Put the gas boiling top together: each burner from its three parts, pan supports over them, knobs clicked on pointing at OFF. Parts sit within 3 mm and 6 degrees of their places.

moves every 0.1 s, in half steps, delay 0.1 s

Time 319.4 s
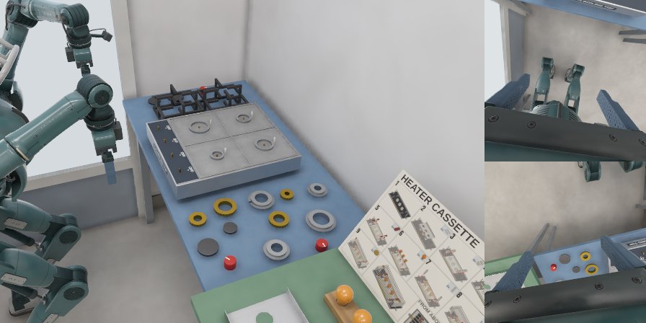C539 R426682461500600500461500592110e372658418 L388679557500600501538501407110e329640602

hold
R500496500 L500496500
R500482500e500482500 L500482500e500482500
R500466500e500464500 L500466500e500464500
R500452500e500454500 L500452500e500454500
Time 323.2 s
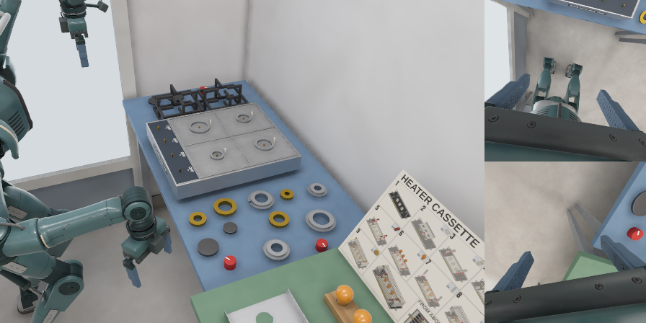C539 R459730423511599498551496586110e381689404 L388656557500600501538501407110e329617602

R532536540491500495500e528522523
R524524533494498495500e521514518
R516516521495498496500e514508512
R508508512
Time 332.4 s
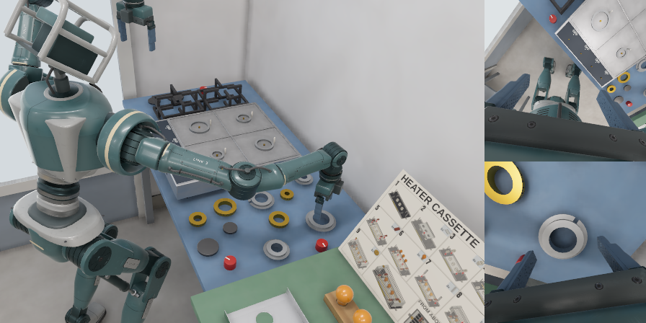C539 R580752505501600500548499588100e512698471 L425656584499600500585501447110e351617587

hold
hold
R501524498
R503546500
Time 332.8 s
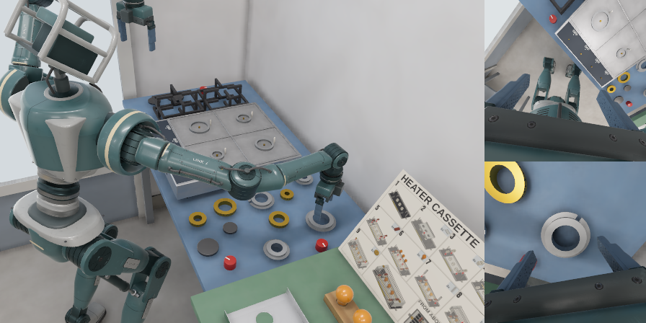C539 R580752504500600500549500587100e512697471 L425656584499600500585501447110e351617587

R502552501
R500544500502498501500
R498530499
R500518500500500500472
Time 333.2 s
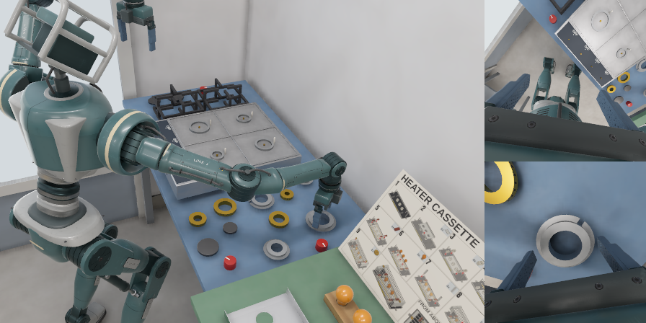C539 R581761504500600500549500587100e512701473 L425656584499600500585501447110e351617587

R500508500
R500504500
R500502500
hold
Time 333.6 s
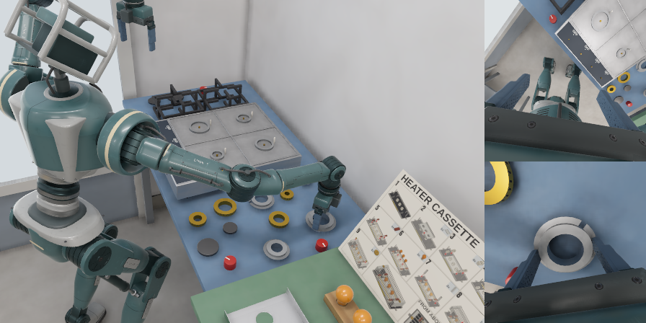C539 R581764504500600500549500587081e512702474 L425656584499600500585501447110e351617587

hold
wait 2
R499484502500502500500
R494464508500508500500
R472440526500518500500
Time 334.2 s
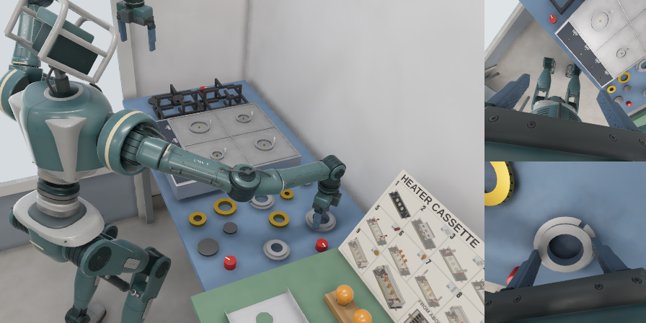C539 R580762504500600500550500587081e512701474 L425656584499600500585501447110e351617587

R447428550500526500500
R428430567500532500500
R416442578502534501500
R411454584502534501500e498504496
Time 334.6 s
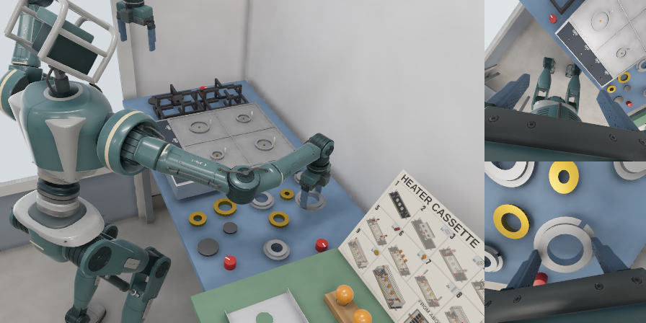C539 R569748515500600500566500575081e512697467 L425656584499600500585501447110e351617587

R406462586500534500500
R405468587500534500500
R405470590502534501500
R405472590502534501500
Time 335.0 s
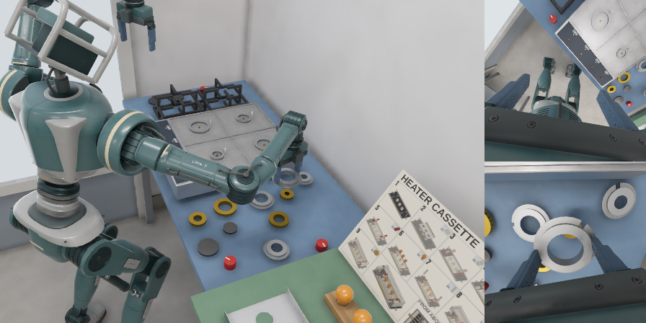C539 R549740533501600500582500557080e512698468 L425656584499600500585501447110e351617587

R405476590502534501500
R404478589502534501500e507506560
R404480589500536500500e510484563
R404482589500536500500e509478570
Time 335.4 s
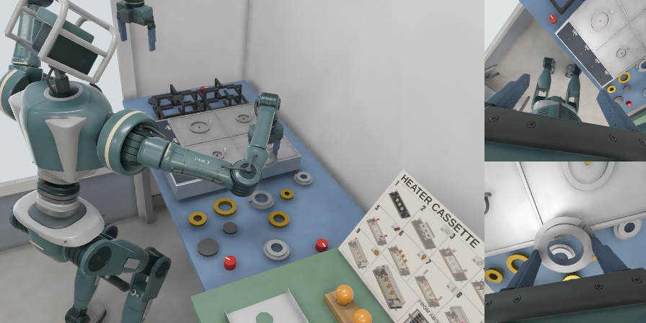C539 R529735551500600500594500535080e513702479 L425656584499600500585501447110e351617587

R404484589500534500500e505476575
R405486587502534501500e498482582
R404488589502534501500e493478589
R404492589500534500500e487480593
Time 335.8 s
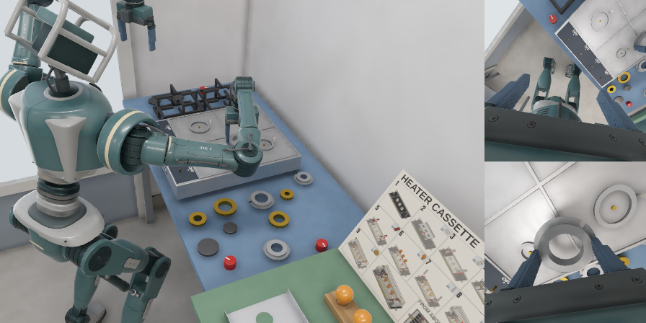C539 R509732570500600500599500510080e514697495 L425656584499600500585501447110e351617587

R404490589500534500500e480476595
R404494586500534500500e470486598
R405496587502534501500e461486598
R408502584502534501500e457482592
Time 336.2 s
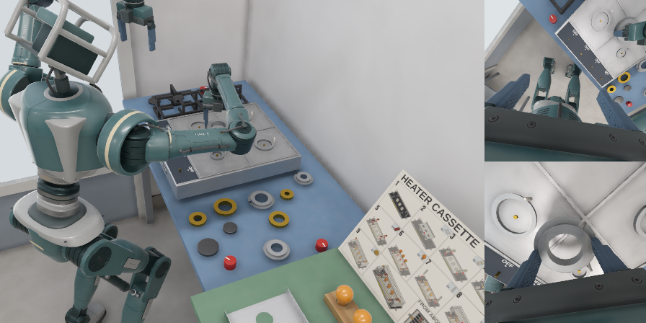C539 R489731589500600499599500486080e509693516 L425656584499600500585501447110e351617587

R414506580501532498500
R437512556501524498500
R462516536502514501500
R486512514502506501500
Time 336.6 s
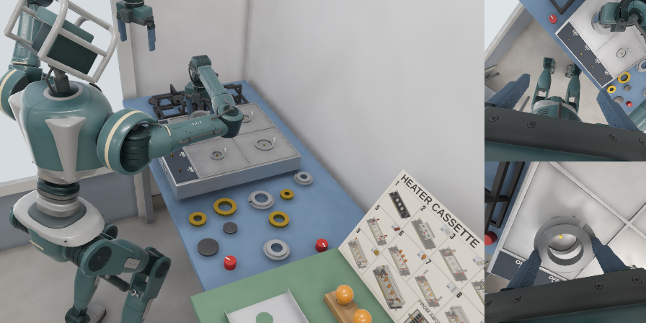C539 R473733603500600500594500466080e500691533 L425656584499600500585501447110e351617587

R496504505
hold
R500498500500500500500
R501500498
R500508497499500504500
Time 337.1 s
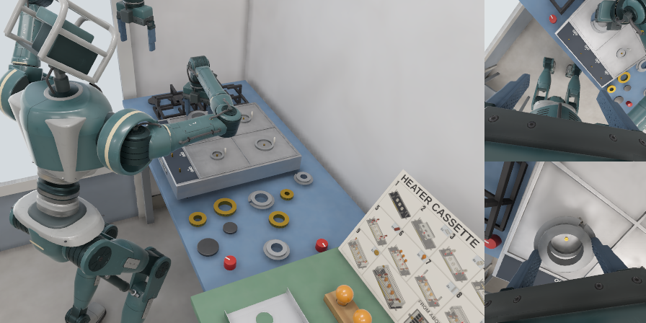C539 R472734604500600500594500465080e498692535 L425656584499600500585501447110e351617587

R498518496497500510500
R500522497497500510500
R500520497496500507500
R500516500
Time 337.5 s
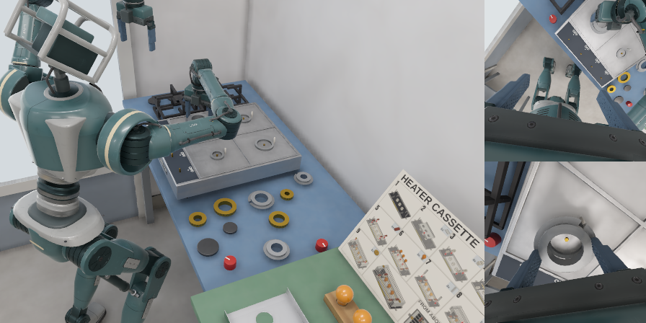C539 R472737604495600498593504465080e499694534 L425656584499600500585501447110e351617587

R500512500
R504508501
R507504504
R506504502501500496500
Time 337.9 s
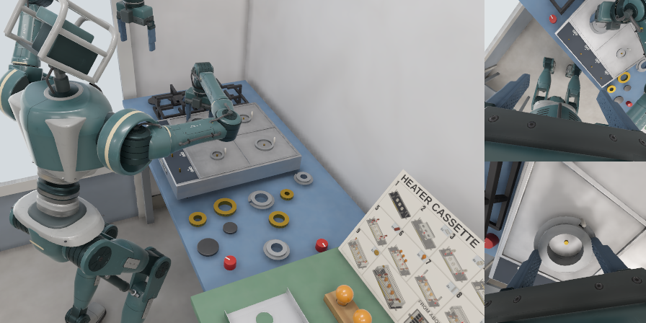C539 R472740604493600497593505465080e498695534 L425656584499600500585501447110e351617587

R500506500504500493500
R498508499505500491500
R497508497504500493500
hold
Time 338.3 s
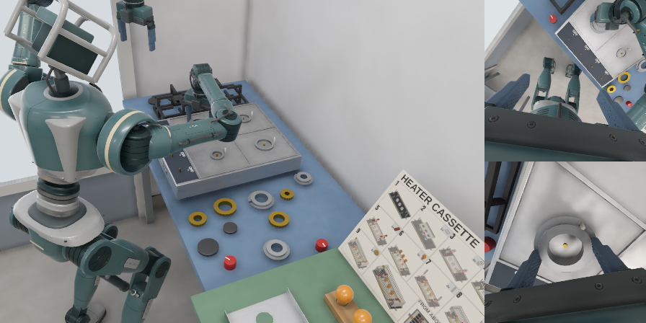C539 R472741604497600500594502465080e499695534 L425656584499600500585501447110e351617587

R500502500
hold
hold
R500500500500500500514
hold
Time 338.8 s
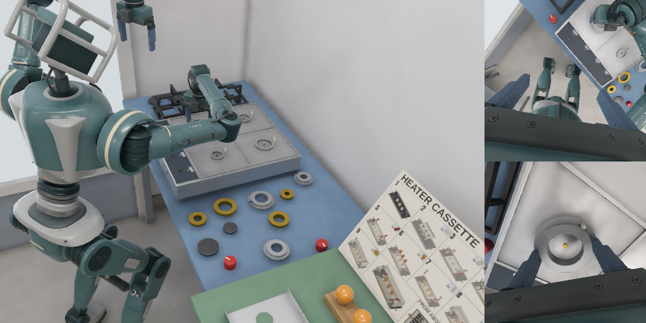C539 R472742604499600500593501465080e499696534 L425656584499600500585501447110e351617587

R500498500
hold
R500496500
R500492500
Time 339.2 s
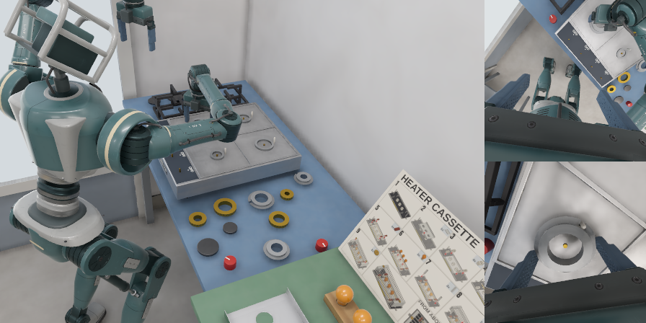C539 R472742604499600500593501465094e499696534 L425656584499600500585501447110e351617587

R501480498500496500500
R506468490500488500495
R527456465500476500500
R549454436500462500500
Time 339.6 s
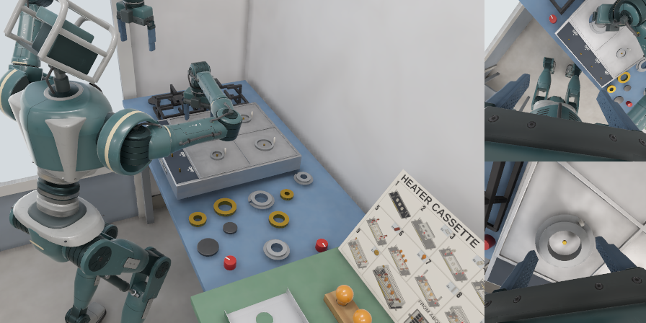C539 R473738603499600500595501468094e499694533 L425656584499600500585501447110e351617587

R567466415500454500500
R572480406499452502500
R574492403497450500500
R574498403498450499500
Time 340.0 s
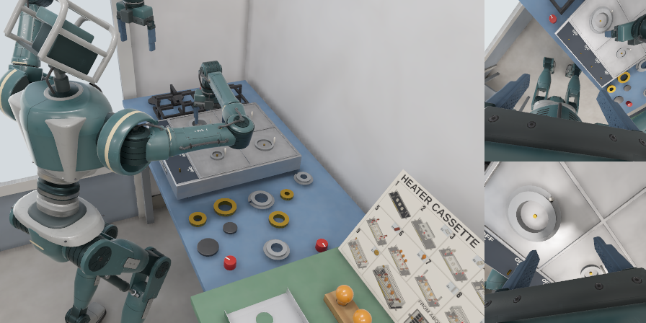C539 R485731587499600501600501498089e509691517 L425656584499600500585501447110e351617587

R574504403500450500500
R574508403499450502500
R574514403499450502500
R574518403500450500500
